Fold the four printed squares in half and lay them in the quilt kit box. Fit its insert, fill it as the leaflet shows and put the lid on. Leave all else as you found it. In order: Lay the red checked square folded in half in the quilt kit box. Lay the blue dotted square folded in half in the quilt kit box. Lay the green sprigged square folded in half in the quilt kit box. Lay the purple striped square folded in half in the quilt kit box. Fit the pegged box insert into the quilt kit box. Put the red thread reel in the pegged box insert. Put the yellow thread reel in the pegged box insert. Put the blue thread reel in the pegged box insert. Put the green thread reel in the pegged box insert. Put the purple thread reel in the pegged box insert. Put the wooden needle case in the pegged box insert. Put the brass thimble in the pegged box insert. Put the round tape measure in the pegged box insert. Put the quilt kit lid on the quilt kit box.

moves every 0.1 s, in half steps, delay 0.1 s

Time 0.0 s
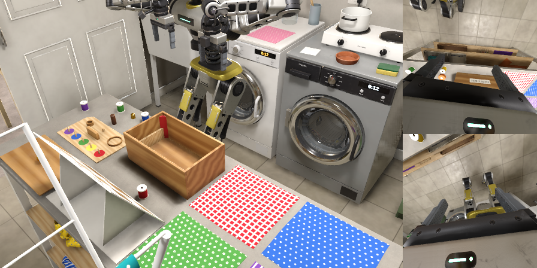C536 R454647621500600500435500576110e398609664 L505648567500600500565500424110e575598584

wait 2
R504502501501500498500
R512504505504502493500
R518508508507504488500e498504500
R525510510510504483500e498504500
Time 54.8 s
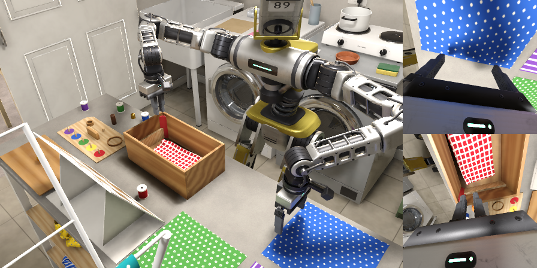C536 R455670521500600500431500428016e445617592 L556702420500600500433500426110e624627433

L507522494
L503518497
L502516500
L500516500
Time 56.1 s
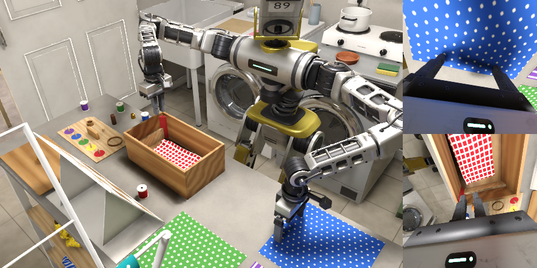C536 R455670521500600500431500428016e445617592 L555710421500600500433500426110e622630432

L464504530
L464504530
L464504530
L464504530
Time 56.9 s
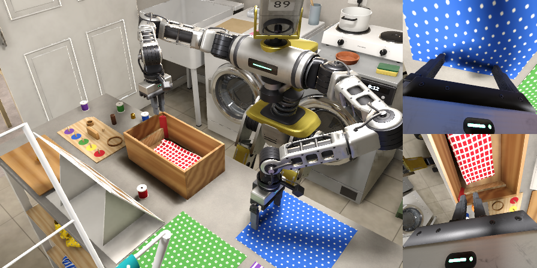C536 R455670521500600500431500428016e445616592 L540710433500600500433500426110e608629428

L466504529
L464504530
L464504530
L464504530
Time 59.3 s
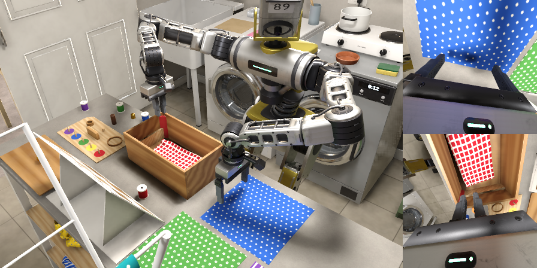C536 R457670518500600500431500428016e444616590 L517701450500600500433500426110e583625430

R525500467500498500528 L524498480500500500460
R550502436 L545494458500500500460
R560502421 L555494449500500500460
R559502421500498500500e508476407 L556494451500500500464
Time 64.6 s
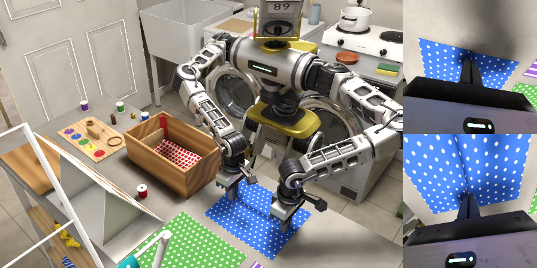C536 R517710450500600499433500426002e482633510 L552710418500600500433500426002e619631431

hold
hold
hold
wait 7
R500488500e502484500 L500488500
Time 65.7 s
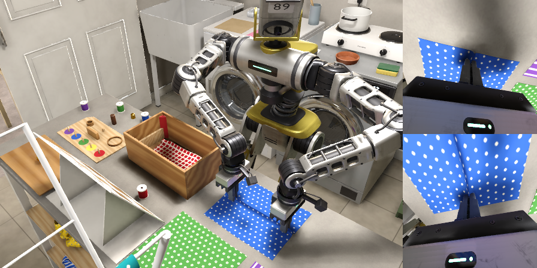C536 R517710450500600500433500426002e482633510 L552710418500600500433500426002e619631431

R500474500e499476502 L502474500
R500462500 L500462500
R499456502 L500456500
R498456500 L500456498
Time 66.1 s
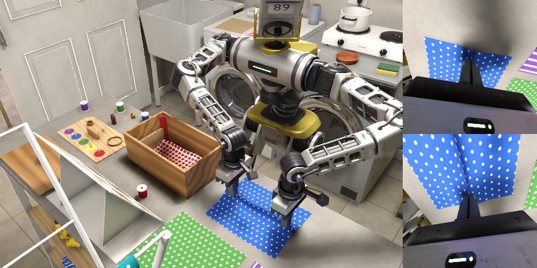C536 R517703450500600500433500426002e482630510 L553703419500600500433500426002e621629431

R500456500 L500456498
R500456500 L500456500
R500456500 L500456500e505484503
R500456500 L500456500e505484503
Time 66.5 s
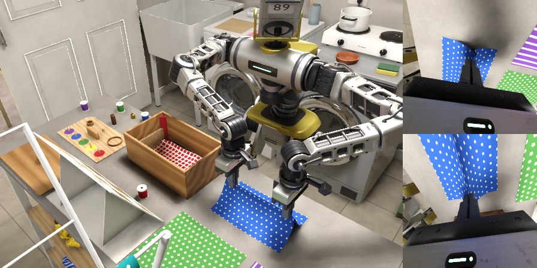C536 R517693450500600500433500426002e481625511 L553693418500600500433500426002e622627432

R500456500 L500456500e503482503
R499456502 L500458500
R498454500 L500454500
R500444500 L502442500
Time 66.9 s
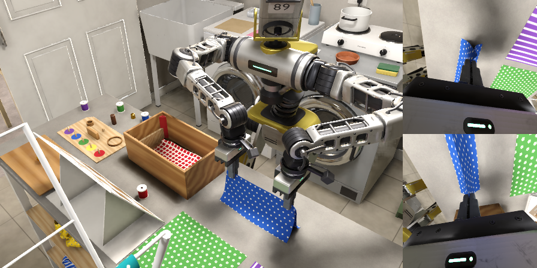C536 R517683451500600500433500426002e481620512 L553684418500600500433500426002e623623433

R500430500e508462506 L501430498
R498420500e510456508 L500420498
R500414500e513458509 L500416500
R500414500 L500414500
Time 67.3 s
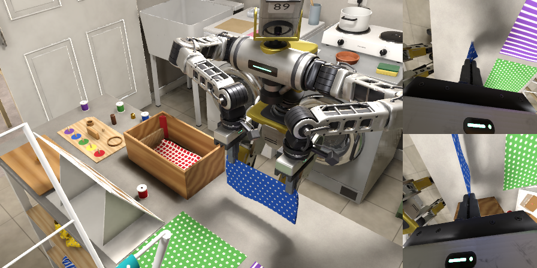C536 R517667450500600500433500426002e482612514 L553667418500600500433500426002e623619434

R499416502 L500414500
R492424510 L494424508
R483438521 L484438518
R465464540e462474536 L467464539e471470501
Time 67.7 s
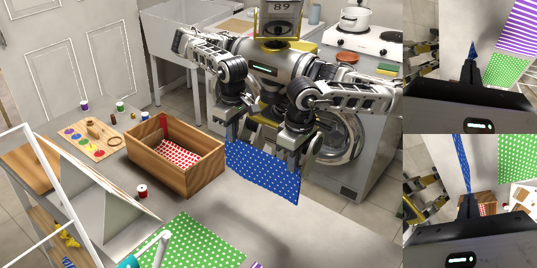C536 R516649452500600500433500426002e485604516 L552649420500600500433500426002e621613434

R451490560e437480553 L451490558e463472499
R443500568e429488561 L442500566500502500500e456476499
R443500570 L443502568e451478500
R443500570502502501500 L443502568e447480501
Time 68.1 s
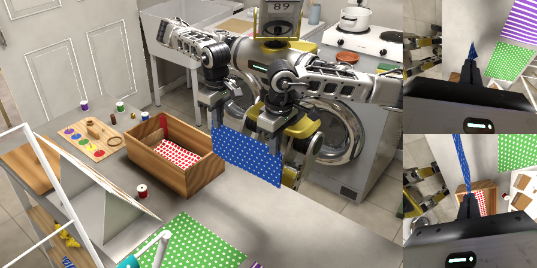C536 R505647465500600499433500426002e473600526 L541646432500600500433500426002e612607434

R443500568 L443502568e443480502
R443500568 L443502568e441478504
R443500570 L443502568500502500500e438478509
R445500569502502500500 L443502568e435480512
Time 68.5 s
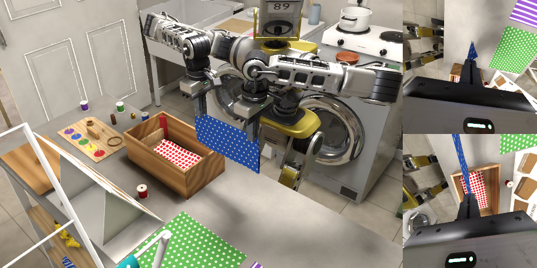C536 R492646480500600500432500426002e460600541 L528646447500600500432500426002e600602435

R445500568 L443502568e434482517
R443500568 L442502566e433482521
R443500568 L443502568e432484523
R443500570 L443502568500502502500e431486528
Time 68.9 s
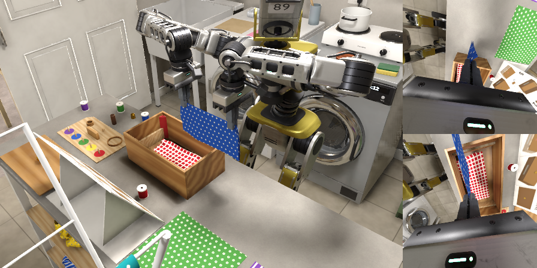C536 R480647495500600500432500427002e451602558 L515646462500600500432500427002e585598438

R443500570500502500500 L443502568e432488532
R443500568 L443502568e431490538
R445500568 L442502566e432494540
R450504562 L447504561e438496540
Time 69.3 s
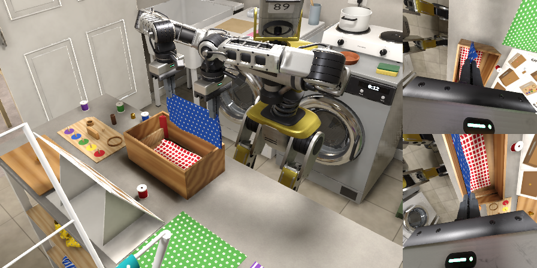C536 R467647510501600499431500427002e446607576 L503646477500600500431500427002e570595446

R458508554 L455510552502502500500e447500536
R474522535 L471524534
R488536517 L488540517
R498546507502502501500 L500550506
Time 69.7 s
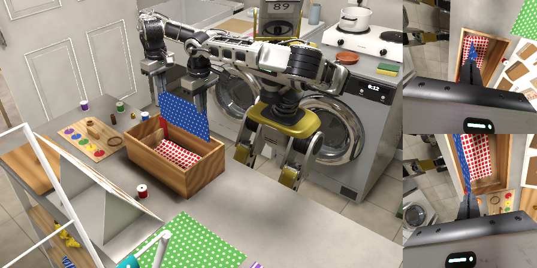C536 R460650520501600500431500427002e446612588 L494650487500600500431500428002e558595453

R503550503 L503552503
R503552503 L503552503
R503552503 L502554501e494516493
R503552503 L504554501e495514495
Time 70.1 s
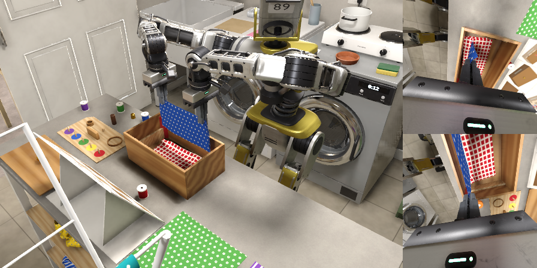C536 R460661521500600501431501428002e445617590 L495661488500600500431500428002e557600451

R503552503 L505552503
R502552501 L503552503
R500550500 L500550500
R495542497 L497542497
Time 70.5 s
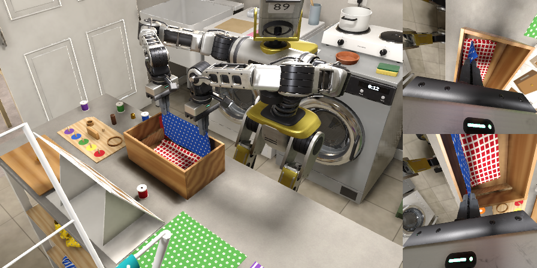C536 R461673522500600501431501428002e444621591 L495673488500600500431501428002e555604450

R492532494 L494532493
R489524490e499498494 L489526488
R486522487e498496492 L486522485
R485520483e497504486 L485522483
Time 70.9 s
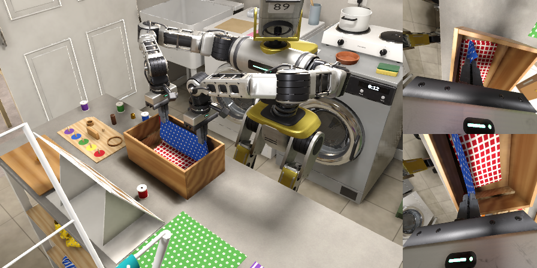C536 R459680520500600500431500428002e443623590 L493680486500600501431501428002e553608449

R483522484 L485520483498500500500
R483520484 L485520483
R484520485 L485520483
R483520484 L483520484e492510502
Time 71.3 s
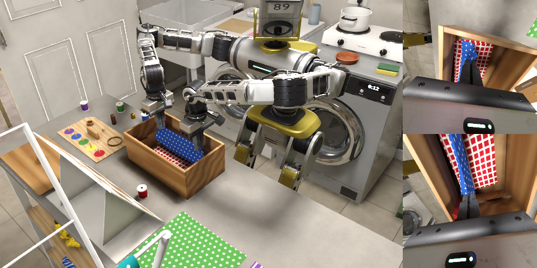C536 R455685516500600501431501428002e443624587 L490685483500600500431500428002e551611449

R483520484 L483520484e491510504
R483520484 L483520484e494512501
R483520484 L485520483
R483520484 L485520483
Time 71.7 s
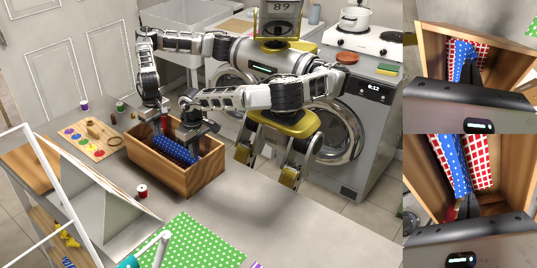C536 R452689512500600501431501428002e442626583 L486689479500600500431500428002e549614449

R486520485 L485520483
R486518487 L486520485
R486518487 L486520487
R486518485 L486518485
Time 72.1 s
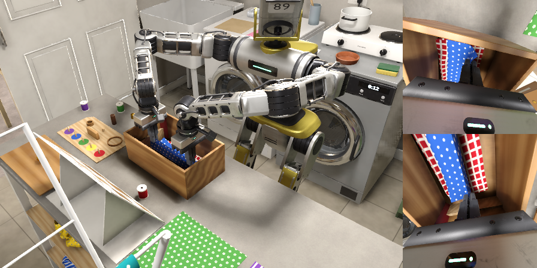C536 R448694509500600501431501428002e442627580 L483694476500600500431500428002e548618450

R486518487 L488518484
R486518487 L488518486
R486518487 L486516487
R486518487 L486516487
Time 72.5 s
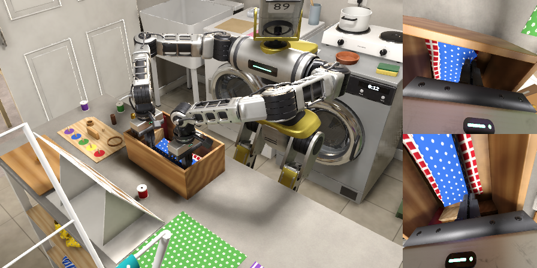C536 R446698506500600501431501428002e441629577 L480698473500600500431500428002e546622450

R489514488 L489516488
R492508494 L494510493
hold
hold
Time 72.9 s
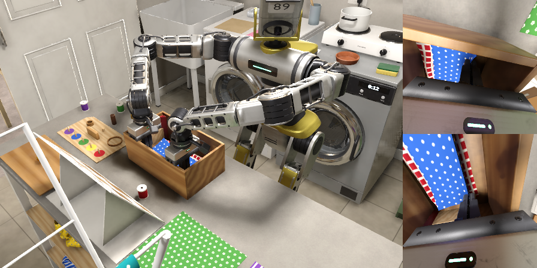C536 R444700504500600501431500428002e441630574 L478700471500600500431500428002e545625451

hold
R498496499498500500514 L499496496500500500514
R495490495 L497490495
R494486493 L492486494
R494484491 L492484492
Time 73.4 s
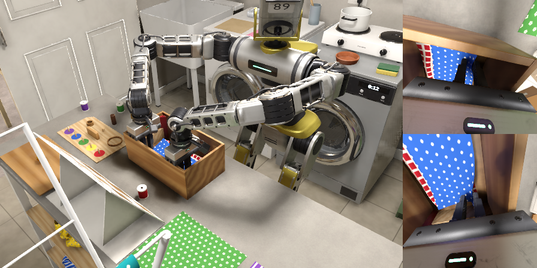C536 R443699504500600500431500428016e441630574 L478699470500600500431500428016e545624451

R494482491 L492482494
R494478493 L493478496e499488504
R500470498 L498470500e501478504
R507460502 L503460505
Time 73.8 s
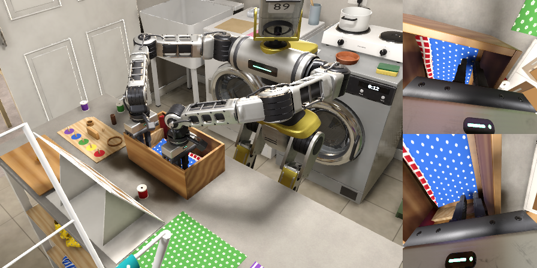C536 R441695502500600500431500428016e441629573 L476695468500600500431500428016e544623452

R512446505 L507448513
R515438509e504470507 L508438515
R517436510 L508434515
R515438509 L508438515
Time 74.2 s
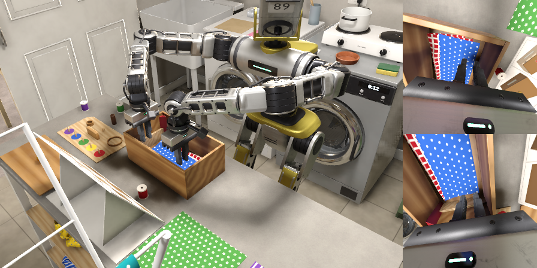C536 R444684503500600500431499428016e442624575 L477684471500600500431500428016e546616452

R512452507 L505452513e506470507
R507468504 L504468509e504476507
R502484501 L503484503
L500496502
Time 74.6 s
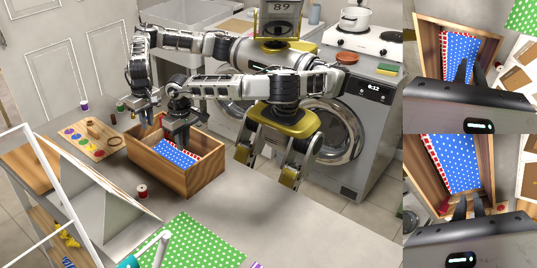C536 R446673505500600500431499428016e443620577 L479673473500600500431500428016e548610453

R500500500
hold
L501500498500498500540
L504500493500494500540
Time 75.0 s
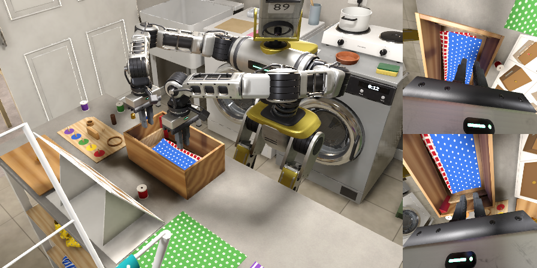C536 R446673505500600500431500428016e443620577 L479673474500600500431500428016e548610453

L509500487500490500540
L515498478500484500540
L521498470500476500540
L526498465500470500522
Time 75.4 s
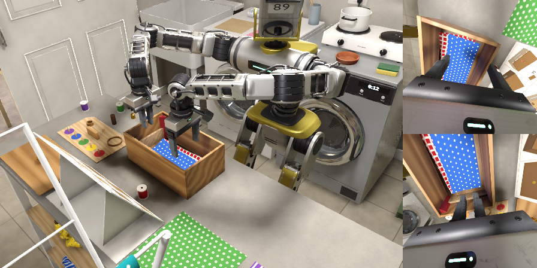C536 R446673505500600500431500428016e443620577 L482672470500600500439500421099e550609451

L529498460500468500500
L529498458500468500500
L529498460500468500500e531488482
L529498460500468500500e531486484
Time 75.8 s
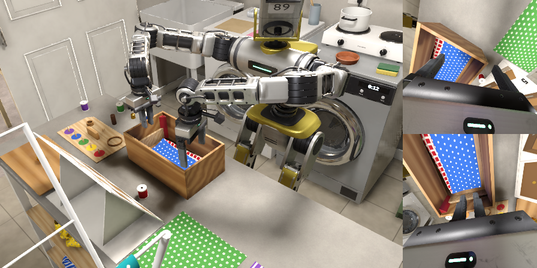C536 R446673505500600500431500428016e443620577 L488672461500600500460500408110e557608446

L529498460500468500500
L527498458500468500500
L525502459500468498500
L518510456500468498500
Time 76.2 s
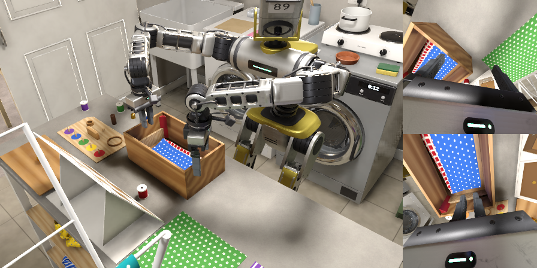C536 R446673505500600500431500428016e443619577 L494672452500600500484500401110e564606442

L511518454500468500500
L507524455500466500500
L505524455500468500500e505508495
L505522453500468500500
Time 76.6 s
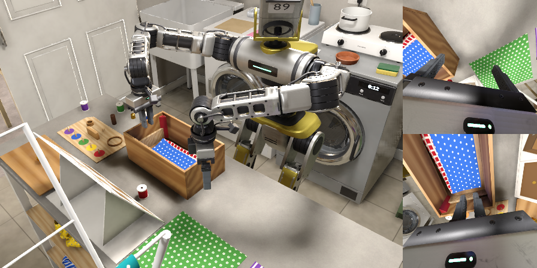C536 R446673505500600500431500428016e443619577 L497676442500600500509500400110e568608439

L507520455500468500500
L507522455500468500500
L505522455500468500500
L505524455500468500500
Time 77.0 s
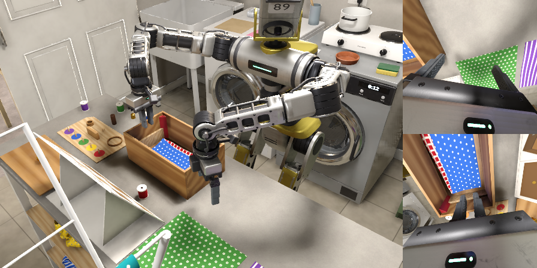C536 R446673505500600500431500428016e443620577 L498681432500600500534500406110e569611438

L507524455500468500500
L507522455498468500500
L506524457498468500500e496510499
L501530465500472500500
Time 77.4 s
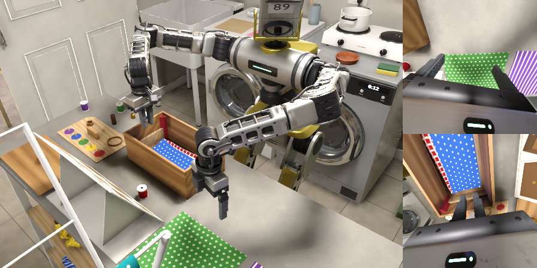C536 R446673505500600500431500428016e443620577 L500686422500600500556500417110e569615436

L495538472500478500500
L493552481500484500500
L490558486500486500500
L489556488500488500500
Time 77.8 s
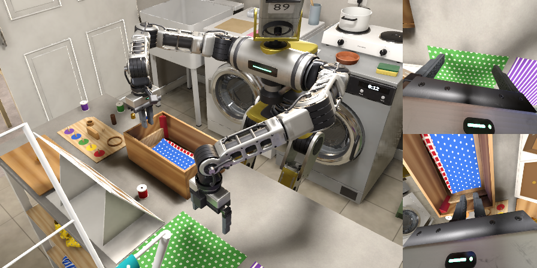C536 R446673505500600500431500428016e443620577 L499696416500600500569500427110e566621436

L489550490498490500500
L492538494498492500500
L497524497
L500518500
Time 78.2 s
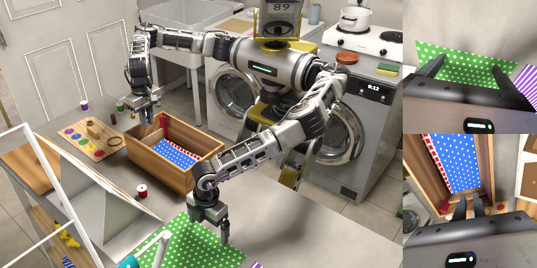C536 R446673505500600500431500428016e443620577 L497706414501600500574500432110e562628437

L500516500e496506501
L498516500e495504503
L500516500e496508501
L500510500e502504501
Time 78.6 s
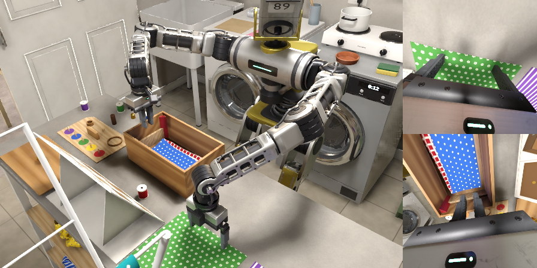C536 R446673505500600500431500428016e443619577 L497709414500600500574500432110e561630438

hold
L500504500500500500500
hold
L502504500
L511504510
L521504519
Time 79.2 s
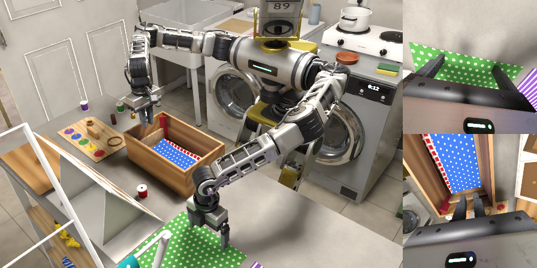C536 R446673505500600500431500428016e443619577 L497710415500600500574500432110e561631438

L530504528
L535504532
L537504534e541488483
L537504534e537494484
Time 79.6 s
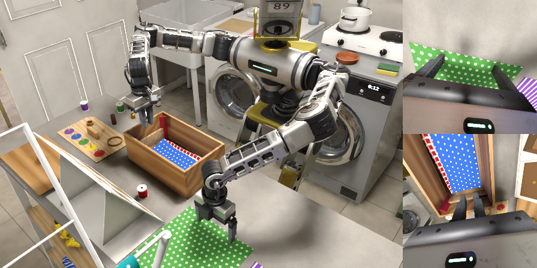C536 R446673505500600500431500428016e443619577 L503710421500600499574500432110e567627435

L536504536e534486489
L536504536
L538504536
L537504534
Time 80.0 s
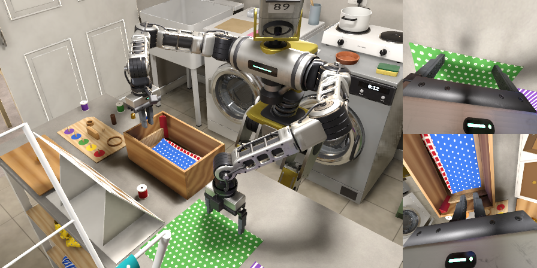C536 R446673505500600500431500428016e443620577 L510710428500600499574500432110e575624432

L537504534
L538504536
L538504536e537506491
L535504534
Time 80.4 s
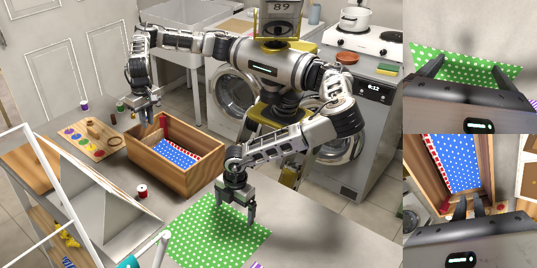C536 R446673505500600500431500428016e443620577 L518710435500600499574500432110e581621431

L535504534
L538504536
L538504536
L538504536
